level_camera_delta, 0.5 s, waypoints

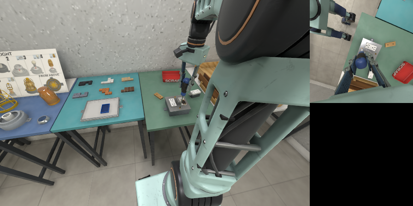R 149 328 446, -2 100 -3, -72 1 69, 31. Base. Camera 549, 0 71 70, 100 0 0

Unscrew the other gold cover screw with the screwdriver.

R500498500500491500492
